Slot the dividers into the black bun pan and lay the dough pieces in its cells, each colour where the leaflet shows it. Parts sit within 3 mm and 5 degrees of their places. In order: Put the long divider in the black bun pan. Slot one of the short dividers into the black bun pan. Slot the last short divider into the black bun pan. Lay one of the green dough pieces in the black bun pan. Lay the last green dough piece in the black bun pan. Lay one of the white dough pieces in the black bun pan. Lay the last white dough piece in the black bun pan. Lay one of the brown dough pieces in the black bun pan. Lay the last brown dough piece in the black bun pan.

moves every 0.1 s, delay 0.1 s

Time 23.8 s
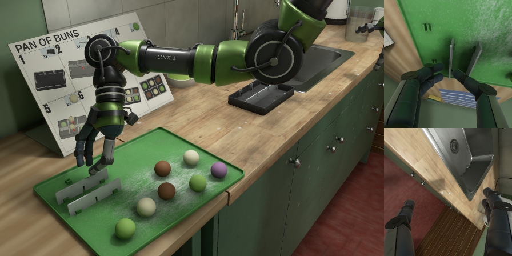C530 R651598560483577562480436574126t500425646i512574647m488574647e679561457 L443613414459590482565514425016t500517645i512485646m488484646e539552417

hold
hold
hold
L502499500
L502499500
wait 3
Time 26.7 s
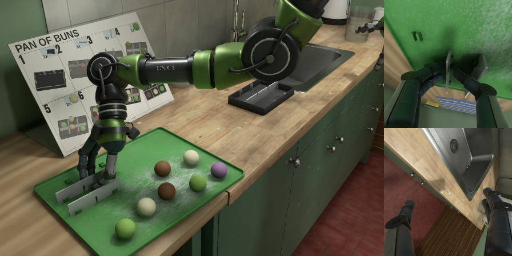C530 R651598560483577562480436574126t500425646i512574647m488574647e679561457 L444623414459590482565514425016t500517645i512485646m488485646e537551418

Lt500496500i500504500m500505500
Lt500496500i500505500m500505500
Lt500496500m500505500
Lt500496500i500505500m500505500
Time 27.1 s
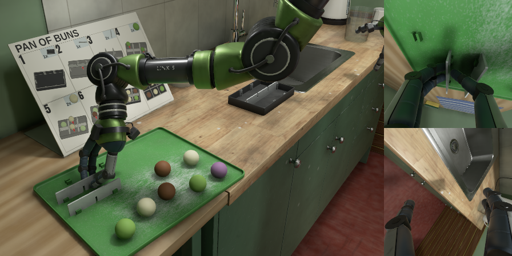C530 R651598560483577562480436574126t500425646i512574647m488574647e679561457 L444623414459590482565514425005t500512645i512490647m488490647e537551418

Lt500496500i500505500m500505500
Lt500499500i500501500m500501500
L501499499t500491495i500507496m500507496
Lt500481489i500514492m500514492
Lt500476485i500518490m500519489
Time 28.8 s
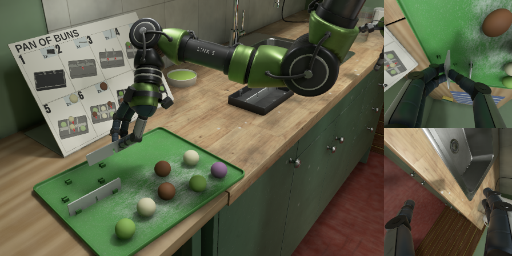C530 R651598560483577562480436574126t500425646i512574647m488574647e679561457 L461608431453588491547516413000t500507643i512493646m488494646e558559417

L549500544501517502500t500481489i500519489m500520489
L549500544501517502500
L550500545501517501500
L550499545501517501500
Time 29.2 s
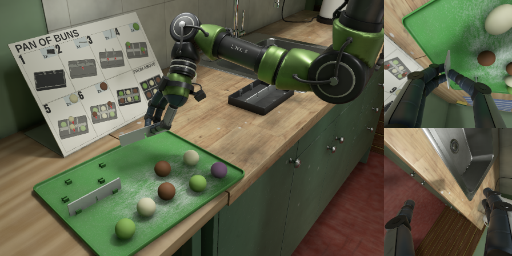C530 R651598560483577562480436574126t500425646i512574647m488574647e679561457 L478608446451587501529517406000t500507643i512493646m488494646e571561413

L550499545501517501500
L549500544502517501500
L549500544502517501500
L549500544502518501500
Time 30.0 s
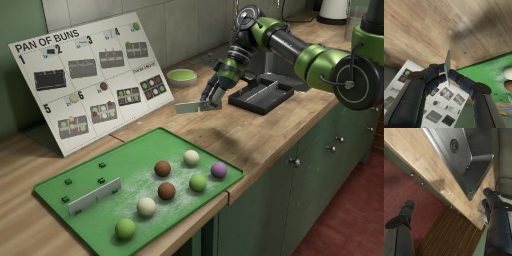C530 R651598560483577562480436574126t500425646i512574647m488574647e679561457 L512607477453585522489519402000t500507643i512493646m488494646e580561406

L549500545501518500500
L549500545501517500500t500481491
L549500545501517499500
L549499545500517499500
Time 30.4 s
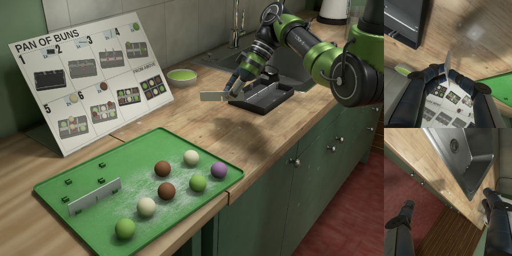C530 R651598560483577562480436574126t500425646i512574647m488574647e679561457 L528608493457585532470520407000t500507643i512493646m488494646e579561408

L549499545499518499500
L549499546499518499500
L548500545498517498500
L548502545497517498500
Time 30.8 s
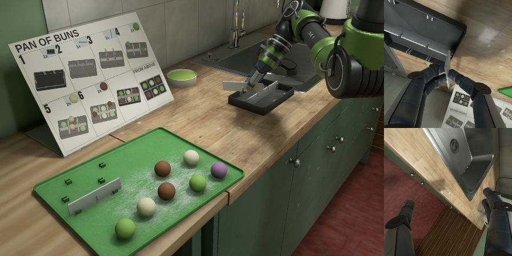C530 R651598560483577562480436574126t500425646i512574647m488574647e679561457 L545608508465585539452519414000t500507644i512493646m488494646e579561416

L547505544496517498500
L544509541496516499500
L535513532495513499500
L524515522496509499500
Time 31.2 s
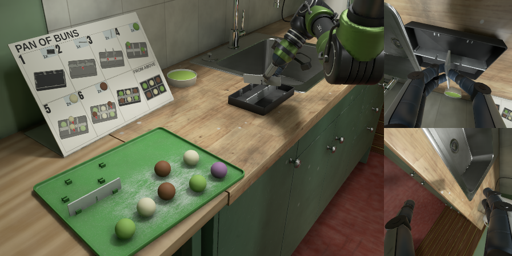C530 R652598560483577562480436574126t500425646i512574647m488574647e679561457 L561609524474587541437517424000t500507644i512493646m488494646e581559428

L513511511497505499500
hold
L502501500i500520489m500521488
hold
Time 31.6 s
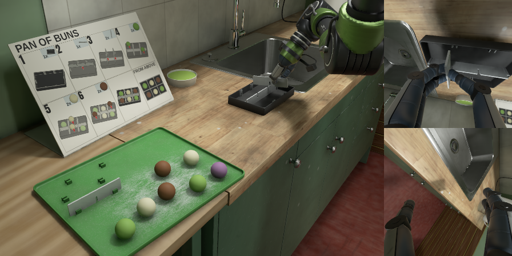C530 R652598560483577562480436574126t500425646i512574647m488574647e679561456 L568614530478589539431514429000t500507644i512493646m488494646e582558434

hold
hold
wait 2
L498500499
hold
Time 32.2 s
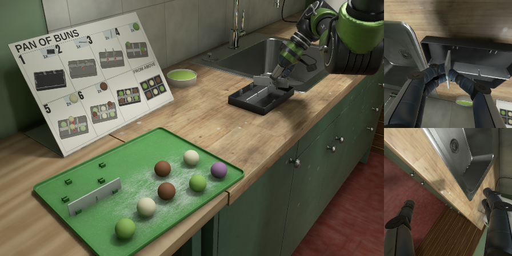C530 R652598560483577562480436574126t500425646i512574647m488574647e679561456 L568614530478589539431514429000t500507644i512493646m488494646e582558434

hold
hold
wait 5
L499499498503500504500
L498500497506501507500
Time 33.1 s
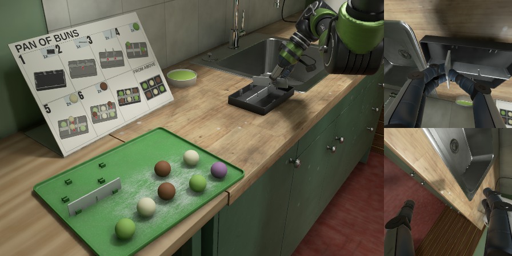C530 R652598560483577562480436574126t500425646i512574647m488574647e679561456 L567614530477589540431514429000t500507644i512493646m488494646e582558434

L497501496509501510500
L497501496509502510500t500482491
L498502497507501507500
L499503498
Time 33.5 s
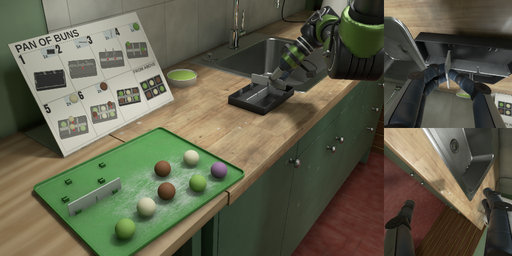C530 R652598560483577562480436574126t500425646i512574647m488574647e679561456 L566614529469582548428513432000t500507644i512493646m488494646e582559429

L499507498
L500511499
L500514499
L500515499
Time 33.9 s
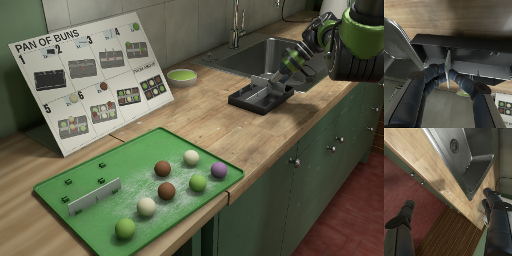C530 R652598560483577562480436574126t500425646i512574647m488574647e679561457 L566617529468581549428513432000t500507644i512493646m488494646e583559429

L500515498
L500513499
L499509499
L500506499
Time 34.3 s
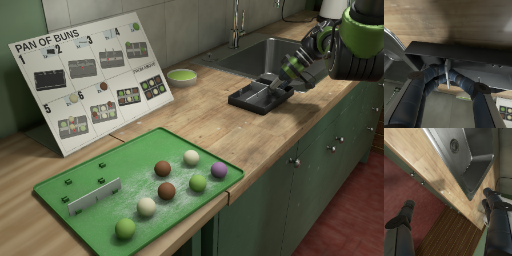C530 R652598560483577562480436574126t500425646i512574647m488574647e679561457 L566622529468581549428513432000t500507644i512493646m488494646e583559429

L500503499
hold
hold
Lt500487494i500516492m500517491
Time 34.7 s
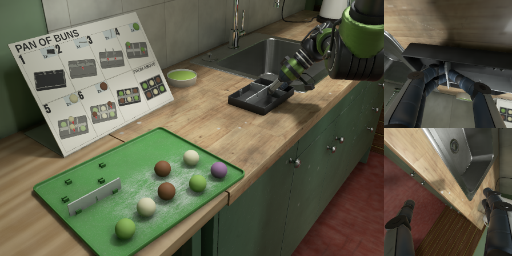C530 R652598560483577562480436574126t500425646i512574647m488574647e679561457 L566623529468581550428513432000t500507644i512493646m488494646e583559430

L500500499t500495498i500506497m500506497
L500499499t500501500i500499500m500499500
L500496499t500502500i500498500m500498500
L500488499t500503500i500497500m500497500
L498478497t500504500i500496500m500497500
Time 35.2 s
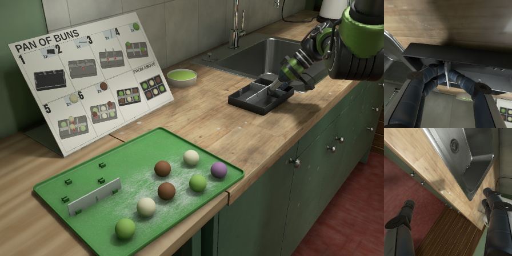C530 R652598560483577562480436574126t500425646i512574647m488574647e679561457 L566623529468581549428513432001t500509644i512491646m488492647e583559430

L490467488501496500500t500507501i500494500m500493500
L480462476501492500500t500505501
L468468463501488500500t500503501
L460478454500485499500i500498500
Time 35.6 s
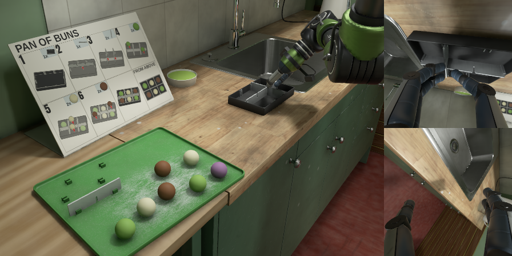C530 R652598560483577562480436574126t500425646i512574647m488574647e679561456 L563613526467581549431514429012t500515645i512486646m488486646e582560426

L455489449500482499500
L453495447500481499500
L453498447500481499500t500501500
L453499447500481499500
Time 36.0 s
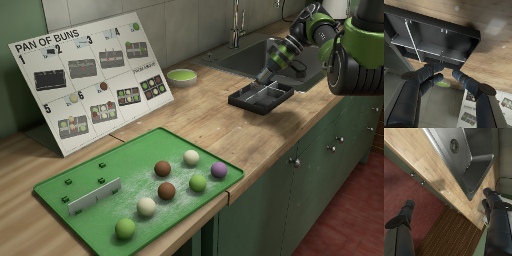C530 R652598560483577562480436574126t500425646i512574647m488574647e679561457 L549608510459581542445515418015t500516645i512484646m488484646e579561415

L454499447500481499500
L454500447500481499500
L453500447499482499500
L453500447499482498500
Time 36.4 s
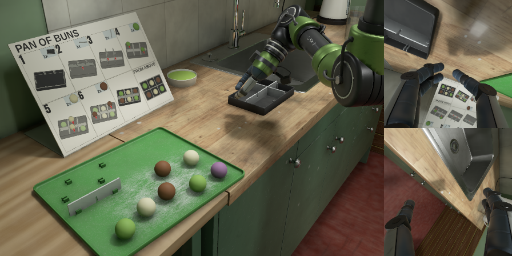C530 R651598560483577562480436574126t500425646i512574647m488574647e679561457 L532608492453582532465516408016t500517645i512484646m488484646e579561405

L453499448499481498500
L453499447499481498500
L453499448499481499500
L453499447499481499500
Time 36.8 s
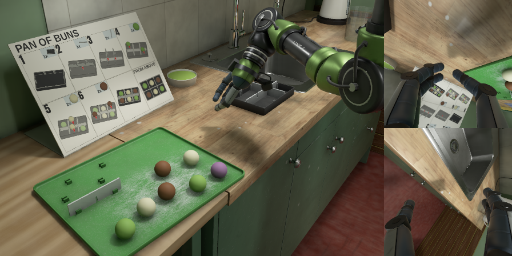C530 R651598560483577562480436574126t500425646i512574647m488574647e679561457 L516608475450584521486516402016t500517645i512484646m488484646e582561401

L453500447499481498500
L452500447499481498500
L452499447500482498500
L452499448500482498500
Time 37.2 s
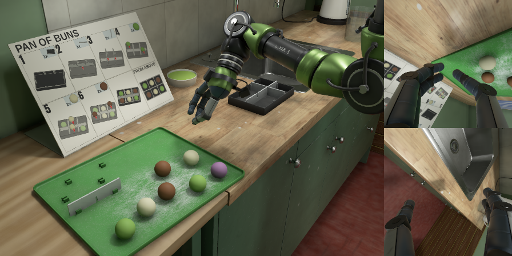C530 R651598560483577562480436574126t500425646i512574647m488574647e679561457 L500608457449585509508515402016t500517645i512484646m488484646e583561403

L452499448500481498500
L452499448500481498500
L452499447500481498500
L452499447500481498500
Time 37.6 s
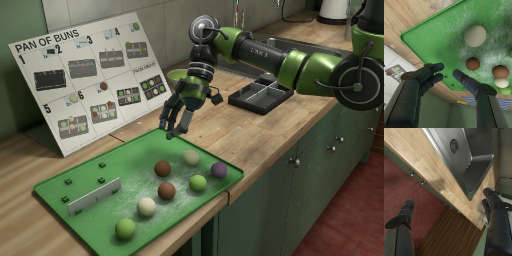C530 R651598560483577562480436574126t500425646i512574647m488574647e679561457 L483608439451587499529516406016t500517645i512484646m488484646e578561409

L452500447500481498500
L452501447500482498500
L452503448500482498500
L454506450500483498500
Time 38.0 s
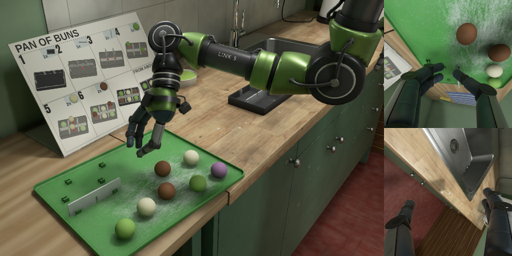C530 R651598560483577562480436574126t500425646i512574647m488574647e679561457 L467608421454588489549515414016t500517645i512484646m488484646e565560413

L463511460501486498500
L475514471501490499500
L487511484500494500500
hold
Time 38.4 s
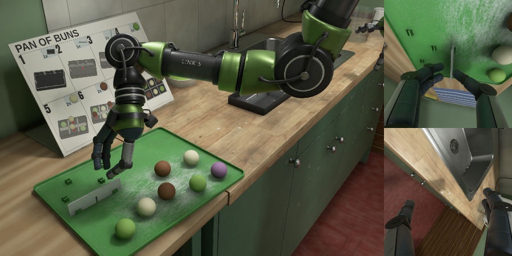C530 R651598560483577562480436574126t500425646i512574647m488574647e679561457 L454612407459590483563514424016t500517645i512484646m488484646e550557413

hold
hold
hold
hold
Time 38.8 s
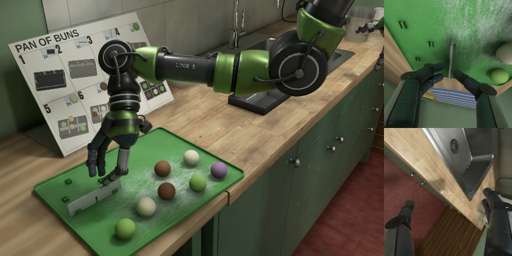C530 R651598560483577562480436574126t500425646i512574647m488574647e679561457 L452613405459589481565514426016t500517645i512484646m488484646e548556413

hold
hold
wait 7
L502509500
L502519500
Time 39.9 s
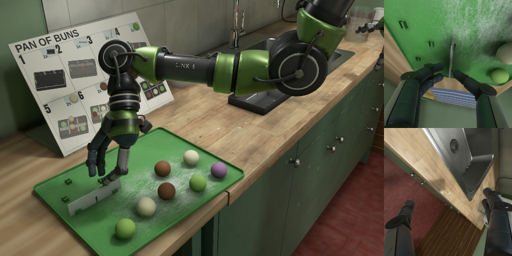C530 R651598560483577562480436574126t500425646i512574647m488574647e679561457 L452614405459589481565514426016t500517645i512484646m488484646e548556413

L502525500
L501523500
L501515500500501500500
hold
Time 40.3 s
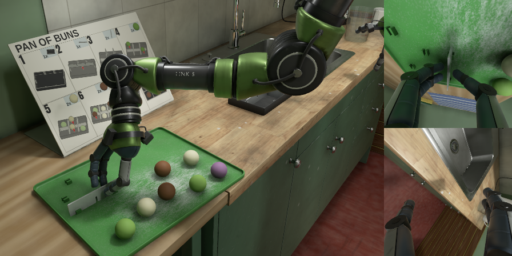C530 R651598560483577562480436574126t500425646i512574647m488574647e679561457 L452621405459590481565514426016t500517645i512484646m488484646e548556414

L502502499
hold
hold
hold
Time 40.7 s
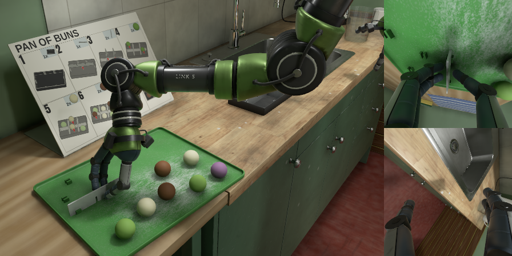C530 R651598560483577562480436574126t500425646i512574647m488574647e679561457 L452623405459590482565514425016t500517645i512484646m488484646e548556414

Lt500496500i500504500m500505500
hold
Lt500496500i500504500m500505500
Lt500496500i500504500m500505500
Lt500496500i500504500m500505500
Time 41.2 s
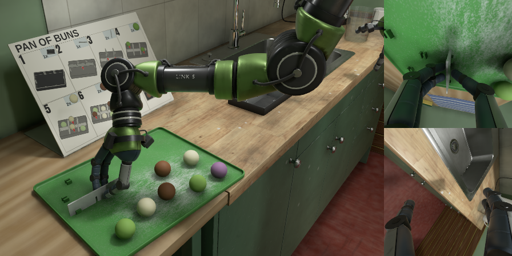C530 R651598560483577562480436574126t500425646i512574647m488574647e679561457 L452623405459590482565514425008t500514645i512488646m488489647e548556414

Lt500496500i500504500m500505500
L501499500t500496500i500504500m500505500
Lt500501500i500504500m500501500
Lt500496498i500503499m500504498
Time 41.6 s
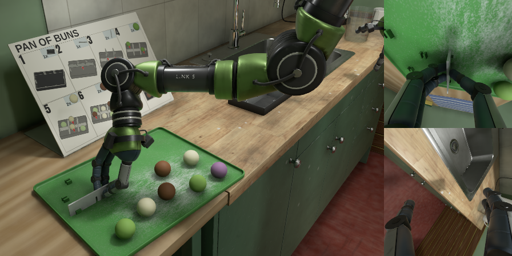C530 R651598560483577562480436574126t500425646i512574647m488574647e679561457 L452623405459590482565514425001t500510646i512492647m488493647e548556414

Lt500486493i500509495m500511494
Lt500477487i500516491m500518490
Lt500476486i500518491m500519490
L501498499i500517491
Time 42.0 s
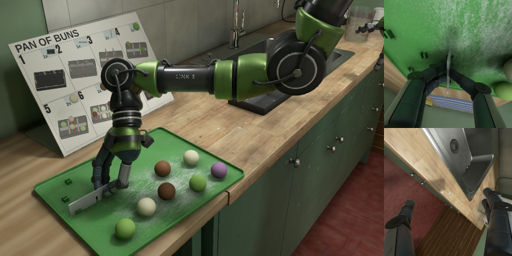C530 R651598560483577562480436574126t500425646i512574647m488574647e679561457 L452623405459590482565514425000t500509644i512494646m488494646e547556414

L501496499
L501489499m500519490
L501479500
L507469506500502500500
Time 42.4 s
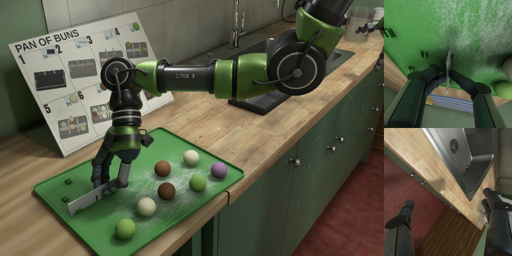C530 R651598560483577562480436574126t500425646i512574647m488574647e679561457 L452622405459590482565514425000t500508644i512494646m488495646e548556414

L517463516500506500500
L529466529500511500500
L539476539500515500500
L545486546500518501500
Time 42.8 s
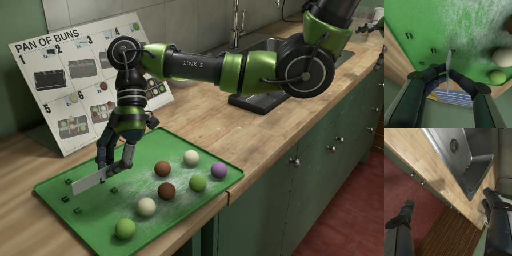C530 R651598560483577562480436574126t500425646i512574647m488574647e679561457 L456611410459590484560514421000t500508644i512494646m488495646e554558414

L547494548500519501500
L547497549501519501500
L547499549501519500500
L548500550501520500500
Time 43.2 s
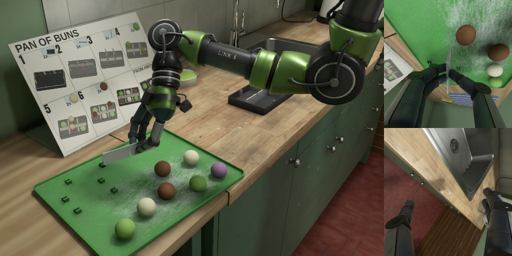C530 R651598560483577562480436574126t500425646i512574647m488574647e679561457 L472607426455589493542514410000t500508644i512494646m488495646e569561412

L548500550500520500500
L547500550500520500500
L547500549501520500500
L547500549501520500500
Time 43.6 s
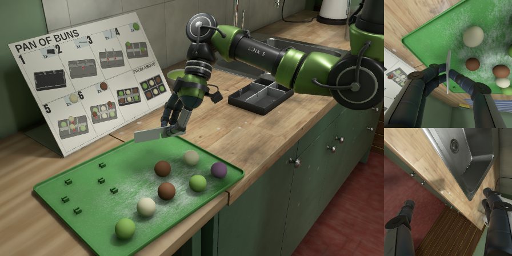C530 R651598560483577562480436574126t500425646i512574647m488574647e679561457 L488607444454589503521514403000t500508644i512494646m488495646e579561408

L547500549501520500500
L547500550501520500500
L547500550501520499500
L547500550501519499500
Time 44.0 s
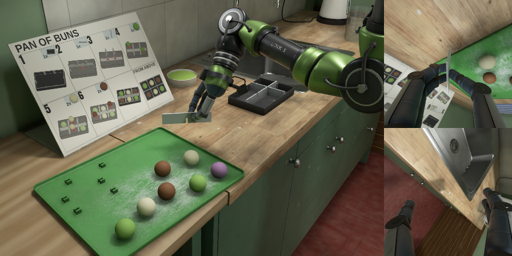C530 R651598560483577562480436574126t500425646i512574647m488574647e679561457 L504607461456589514498514401000t500508644i512494646m488495646e583561403

L547500550501519499500
L547500551501520500500
L547500551501520500500
L547500550500520499500
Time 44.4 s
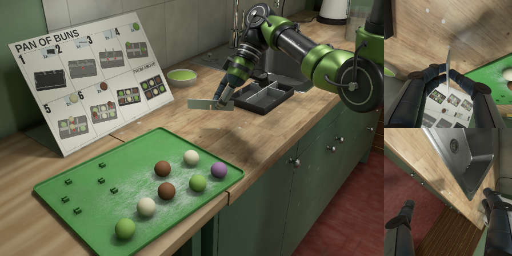C530 R651598560483577562480436574126t500425646i512574647m488574647e679561457 L522607480461589525473515405000t500508644i512494646m488495646e581561404

L546500550500520499500
L546500551500520499500
L546501551500520499500
L546503550500520499500
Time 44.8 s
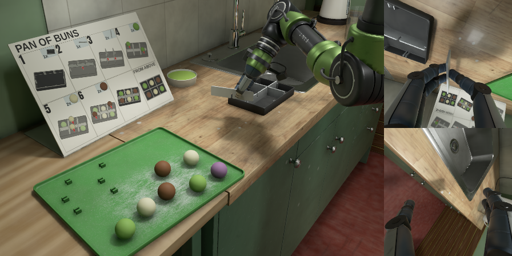C530 R651598560483577562480436574126t500425646i512574647m488574647e679561457 L535608495467589531454514412000t500508644i512494646m488495646e579561409

L545506549500519499500t500478488i500518491
L539510542500516499500
L530514531500512499500
L519514519500508499500
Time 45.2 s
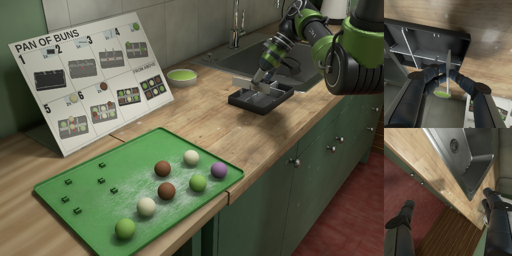C530 R651598560483577562480436574126t500425646i512574647m488574647e679561457 L551610512475589537437514424000t500508644i512494646m488495646e579561418

hold
L503504502
hold
L500500499
